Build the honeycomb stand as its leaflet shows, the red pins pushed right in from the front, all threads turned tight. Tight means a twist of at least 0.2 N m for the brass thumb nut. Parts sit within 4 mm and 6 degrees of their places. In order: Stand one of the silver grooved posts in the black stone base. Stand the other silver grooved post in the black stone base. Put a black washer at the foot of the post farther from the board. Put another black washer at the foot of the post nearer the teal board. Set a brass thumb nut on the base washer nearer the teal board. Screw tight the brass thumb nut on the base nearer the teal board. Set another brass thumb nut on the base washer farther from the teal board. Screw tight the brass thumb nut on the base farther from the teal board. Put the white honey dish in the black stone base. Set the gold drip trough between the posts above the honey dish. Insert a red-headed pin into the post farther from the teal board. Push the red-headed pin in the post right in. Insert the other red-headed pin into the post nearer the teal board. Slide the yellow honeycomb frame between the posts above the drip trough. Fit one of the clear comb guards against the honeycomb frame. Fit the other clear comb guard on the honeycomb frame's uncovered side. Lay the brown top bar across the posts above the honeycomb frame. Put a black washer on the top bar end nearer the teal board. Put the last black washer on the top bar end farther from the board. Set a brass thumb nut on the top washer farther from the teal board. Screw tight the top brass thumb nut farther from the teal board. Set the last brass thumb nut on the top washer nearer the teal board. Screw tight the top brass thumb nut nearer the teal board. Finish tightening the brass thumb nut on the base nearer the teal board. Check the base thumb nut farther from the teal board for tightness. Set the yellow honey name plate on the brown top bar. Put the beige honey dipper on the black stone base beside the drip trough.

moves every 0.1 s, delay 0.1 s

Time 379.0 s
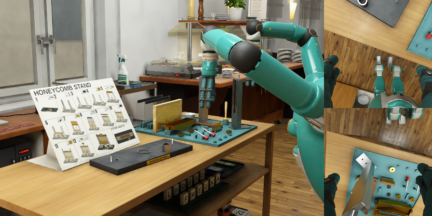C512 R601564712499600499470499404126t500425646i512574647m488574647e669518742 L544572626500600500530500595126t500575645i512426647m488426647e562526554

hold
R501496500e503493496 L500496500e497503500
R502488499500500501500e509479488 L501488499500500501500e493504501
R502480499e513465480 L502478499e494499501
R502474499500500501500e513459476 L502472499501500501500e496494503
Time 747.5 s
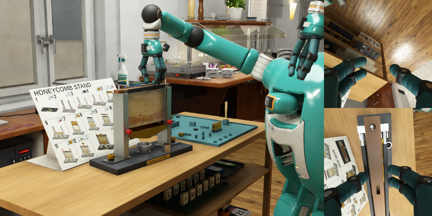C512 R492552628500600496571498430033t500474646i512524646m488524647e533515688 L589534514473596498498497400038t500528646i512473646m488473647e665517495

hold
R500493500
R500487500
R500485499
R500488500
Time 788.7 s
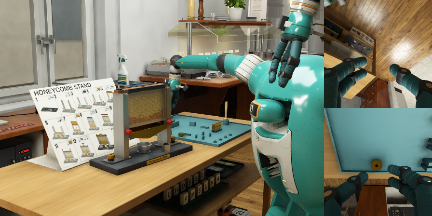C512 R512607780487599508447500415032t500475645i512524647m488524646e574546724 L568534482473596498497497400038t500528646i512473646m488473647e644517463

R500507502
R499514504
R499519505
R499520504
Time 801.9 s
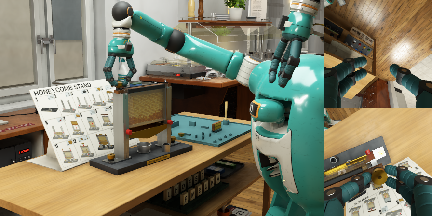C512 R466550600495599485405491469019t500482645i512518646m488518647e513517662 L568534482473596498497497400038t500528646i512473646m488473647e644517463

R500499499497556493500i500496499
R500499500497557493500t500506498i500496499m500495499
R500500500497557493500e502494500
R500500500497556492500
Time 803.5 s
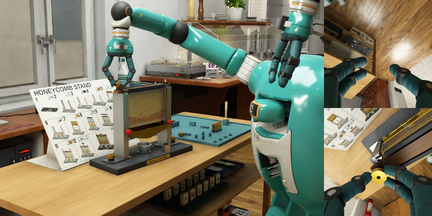C512 R465550600495599485600505502018t500482645i512517646m488517646e517509661 L568534482473596498497497400038t500528646i512473646m488473647e644517463

R501500501498556493500t500506498i500497499
R501500501497556493500t500505499i500497499e504492500
R501499501497557493500t500505498m500496499
R502499501497557492500
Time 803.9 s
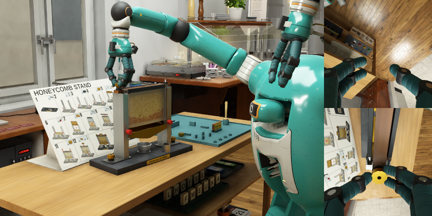C512 R465550600495599486575494434017t500483645i512517646m488517646e518507661 L568534482473596498497497400038t500528646i512473646m488473647e644517463

R501499500497556492500t500503499i500498499m500497499
R501500500497556493500t500501500i500499500m500499500
R501499500497552494500t500499500i500501500m500501500
R501500500498532496500t500498500i500502500m500502500
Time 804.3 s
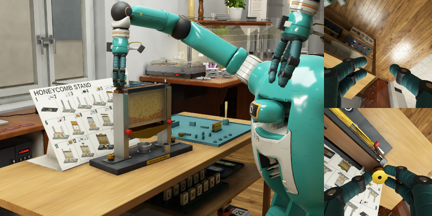C512 R465550600495599485488485402019t500482645i512518646m488518647e520505661 L568533482473596498497497400038t500528646i512473646m488473647e644518463

R500500500499512498500t500497500i500503500m500503500
Rt500497500i500503500
hold
R500500500501496501500
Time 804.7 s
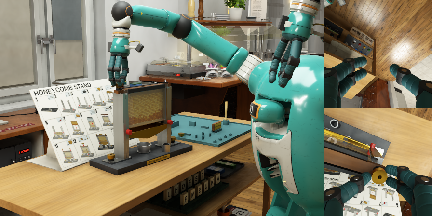C512 R465550600495599485469484406025t500479645i512521646m488521647e520504661 L568534482473596498497497400038t500528646i512473646m488473647e644518463

R500500500502476503500t500499500m500501499
R499501500502455506500t500498500i500501500e497504500
R499501500502446507500
R499500500503444507500m500501500
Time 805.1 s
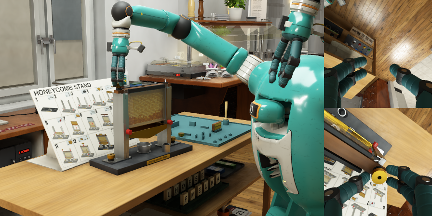C512 R465550600495599485504486401027t500478645i512521646m488522646e519505661 L568534482473596498497497400038t500528646i512473646m488473647e644518463

R499501500503444507500
R499500499503444507500
R500500499503444508500e498503500
R500500499502443508500
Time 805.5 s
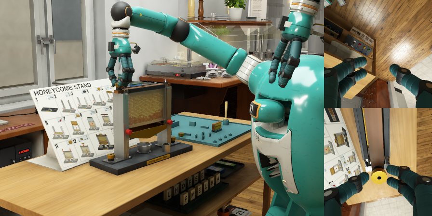C512 R465550600495599486578495438028t500477645i512522646m488522646e517508661 L568534482473596498497497400038t500528646i512473646m488473647e644517463

R500499499502443507500
R500501500503444507500
R500500499503444507500
R500499500503444508500e499501500
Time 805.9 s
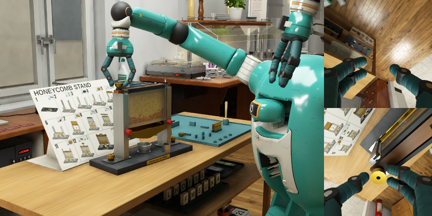C512 R465550600495599485595509529028t500477645i512522646m488522646e516511661 L568534482473596498497497400038t500528646i512473646m488473647e644517463

R500500499503444508500
R501500499502444507500
R501500500503444507500
R500500501503444508500
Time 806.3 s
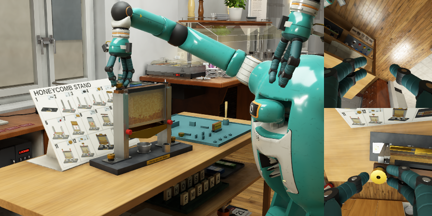C512 R465550599495599485540516590028t500477645i512522646m488522646e515513662 L568534482473596498497497400038t500528646i512473646m488473647e644517463

R501500500503444507500
R501500500503444507500
R501500500502444507500e499502501
R500500500502444507500
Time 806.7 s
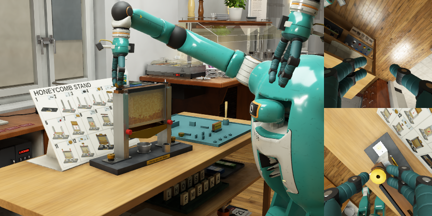C512 R465550600495599486467512593028t500477645i512522646m488522646e514515662 L568534482473596498497497400038t500528646i512473646m488473647e644517463

R500500500503444508500
R501501500503444508500
R501501501503444507500
R500500501503444507500t500503500i500496500m500497500
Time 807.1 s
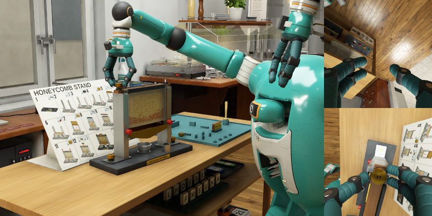C512 R466550600495599485404499526028t500477645i512522646m488522646e513517662 L568534482473596498497497400038t500528646i512473646m488473647e644517463

R499500501503444507500m500496500e500501500
R500500501502447507500i500496500m500496500
R500499500501467504500t500503500i500497500m500496500
R500500500501493501500t500502500m500499500
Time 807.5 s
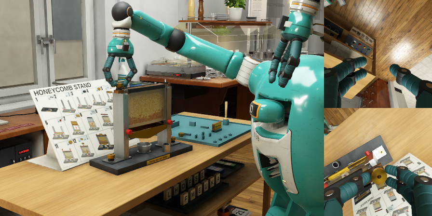C512 R465550600495599485414488450023t500479645i512519647m488519646e513518662 L568534482473596498497497400038t500528646i512473646m488473647e644517463

R500500500499522497500t500506498i500495498m500496498
R501500500498545494500t500508497i500493497m500494498
R500500500497554493500t500506498i500495498m500496498
R500499499497556493500t500507498i500493498m500495499
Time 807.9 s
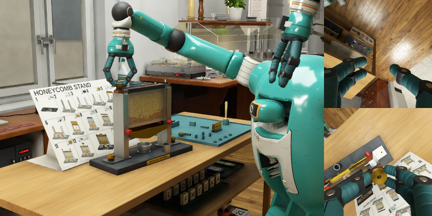C512 R465550600495599485402492479019t500482644i512518646m488517646e513518662 L568534482473596498497497400038t500528646i512473646m488473647e644517463

R500499500497556492500e502494499
R500500500497556492500
R500500500498557493500
R500500500498556493500
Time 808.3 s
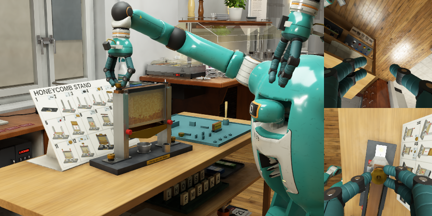C512 R465550600495599485427507568018t500481645i512517646m488516646e514515662 L568534482473596498497497400038t500528646i512473646m488473647e644517463

R500500500497556493500e503493500
R500500500497557492500
R500499500497556492500i500496499m500497499
R499500500497556493500
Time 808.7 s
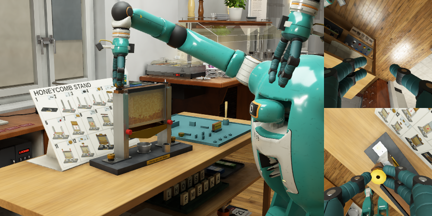C512 R465550600495599486504514599018t500481645i512516646m488516646e515513661 L568534482473596498497497400038t500528646i512473646m488473647e644517463

R499500500497556493500m500498499
R500499500497556493500
R500500500497557493500e504493501
R500500501497557493500
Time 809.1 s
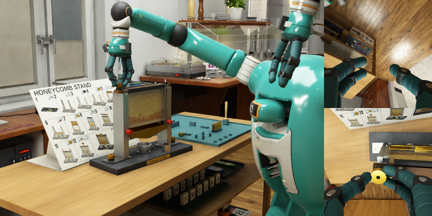C512 R465550600495599486578513561018t500481645i512516646m488516646e516511661 L568534482473596498497497400038t500528646i512473646m488473647e644517463

R500499501497556493500
R500499501497556493500
R500500501497556493500
R500500501497556492500e503494499
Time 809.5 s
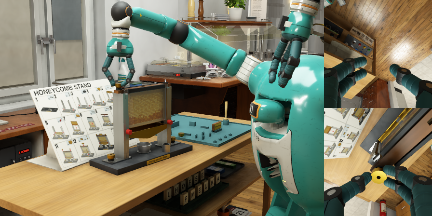C512 R465550600495599486600504491018t500482645i512517646m488517646e517510661 L568534482473596498497497400038t500528646i512473646m488473647e644518463

R501500501497556492500
R501500501497556493500
R501500501498556493500
R501500500497556493500t500505498i500496499m500496499e504491498
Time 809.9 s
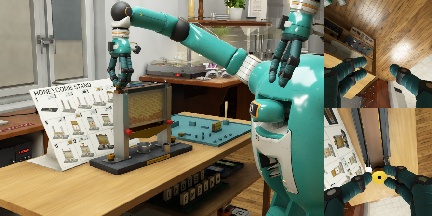C512 R465550600495599485550490414018t500483644i512517646m488518646e518507661 L568534482473596498497497400038t500528646i512473647m488473647e644517463

R501500500497557493500t500501500i500498500m500498500
R501499500497553493500t500499500i500501500m500501500
R500500500498532495500t500497500i500502499m500502499
R500500500499511498500t500496500i500503499m500502499
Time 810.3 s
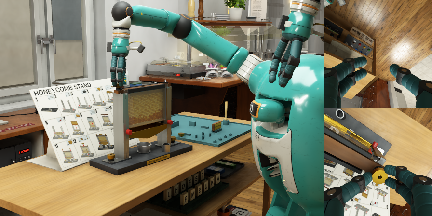C512 R465550600495599485473484405020t500482644i512519647m488519646e520504661 L568534482473596498497497400038t500528646i512473646m488473647e644517463

R500500500500502500500m500502500
Ri500501500m500501500
Ri500501500
R500500500500496500500t500499500m500501500
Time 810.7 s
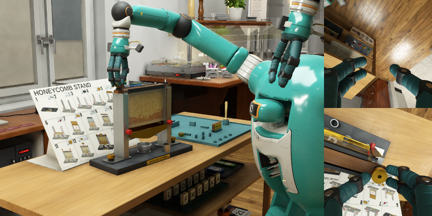C512 R465550600495599485469484406025t500479644i512521646m488520646e520504661 L568534482473596498497497400038t500528646i512473646m488473647e644517463

R500501500501476503500t500498501m500502501
R500501500502455506500i500501501
R499500500503446507500
R499500500503444507500
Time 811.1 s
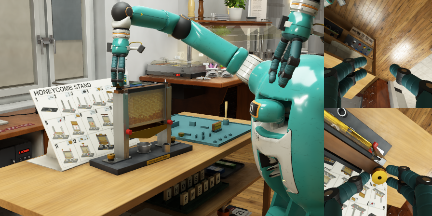C512 R465550600495599485515486402028t500477645i512522646m488522646e519506661 L568534482473596498497497400038t500528646i512473646m488473647e644517463

R499500499503444507500e499503500
R499500499502444507500
R500500499502444508500
R500499500503444508500
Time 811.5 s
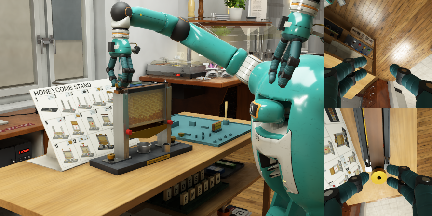C512 R465550600495599485584496447029t500477645i512522647m488522647e517509661 L568534482473596498497497400038t500528646i512473646m488473647e644518463

R500500500503444507500
R500501499503444507500
R500500499503444507500
R500499499503443508500e499502500
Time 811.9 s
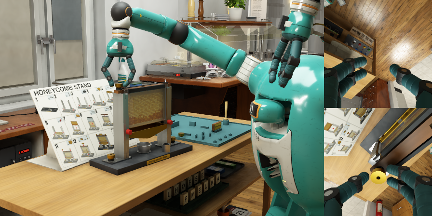C512 R465550600495599485598507518029t500477645i512522647m488522647e516511661 L568534482473596498497497400038t500528646i512473646m488473647e644518463

R500500499502444508500
R501500500502444507500
R501501500503444507500
R500500500503444507500
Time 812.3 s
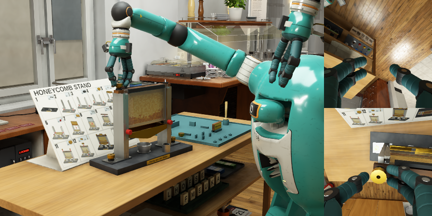C512 R465550600495599485540516590029t500477645i512522647m488522647e515513662 L568534482473596498497497400038t500528646i512473646m488473647e644517463

R501500499503444507500
R501500500503444508500e500502502
R501500500502444508500
R501499501502444507500
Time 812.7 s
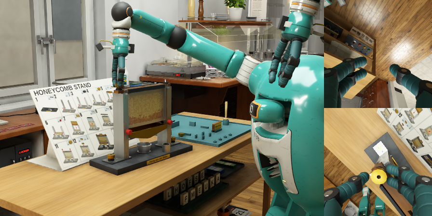C512 R465550599494599485457511589029t500477645i512522647m488522647e514515662 L568534482473596498497497400038t500528646i512473646m488473647e644517463

R500501501503444507500
R500501500503444507500
R500500500503444507500e499502499
R500500501503444508500t500504500i500495500m500496500
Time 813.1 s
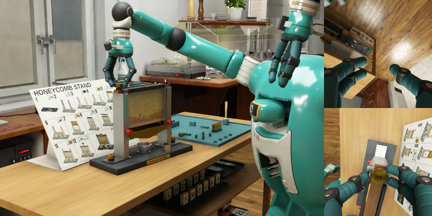C512 R465550600495599485407501536029t500477645i512522647m488522647e514517662 L568534482473596498497497400038t500528646i512473646m488473647e644517463

R500499501502443508500t500505500m500495500
R500501501503447507500
R500501500502468504500t500503499i500496499m500497499
R500500500501493500500t500506497i500493497m500495498
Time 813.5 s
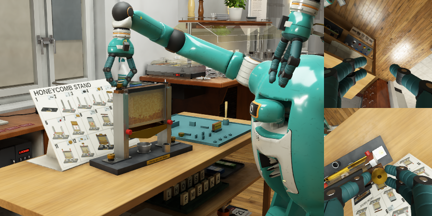C512 R465550600495599485414488450021t500481645i512519647m488518647e513519662 L568534482473596498497497400038t500528646i512473646m488473647e644517463

R500499500499522497500t500509497i500492497m500494498
R500499499498545495500t500508497e503494501
R501499500497554493500t500508497i500493498m500494498
R500499500497556493500
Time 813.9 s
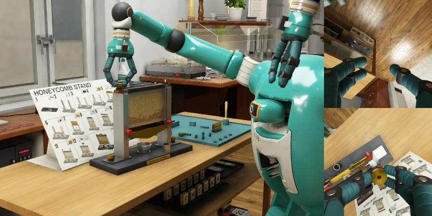C512 R465550600495599486402492479018t500482645i512517646m488517646e513518662 L568534482473596498497497400038t500528646i512473646m488473647e644517463

R500499500497556493500t500508497m500494498
R500499500497556493500t500509497i500493498
R500499500497556492500e503493499
R500499500497557492500
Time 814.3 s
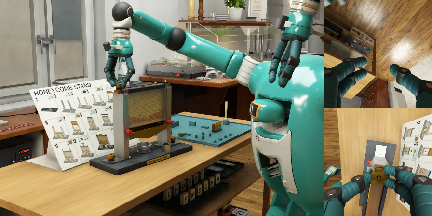C512 R465550600495599485426506568017t500482645i512517646m488516645e514515662 L568534482473596498497497400038t500528646i512473646m488473647e644517463

R500499500497557493500
R500500500497556493500
R500500500497556492500t500508497i500495498m500496499
R500500500497556492500i500496499
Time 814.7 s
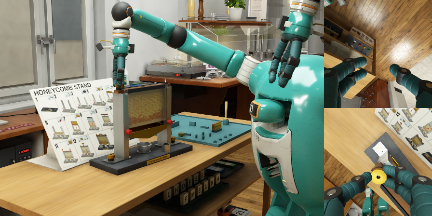C512 R465550599495599485504515599017t500482645i512516646m488516645e515514662 L568534482473596498497497400038t500528646i512473646m488473647e644517463

R500500500497556493500t500507497m500497499e503493500
R500499500497556493500t500505498i500498500m500499500
R500499501497557493500
R500499501497557493500
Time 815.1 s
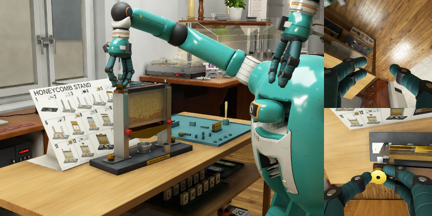C512 R465550600495599486578513561018t500481645i512516646m488516646e516511661 L568534482473596498497497400038t500528646i512473646m488473647e644518463

R500500501497556493500
R500500501497556493500e503493499
R500500501497556492500
R501500501497556492500
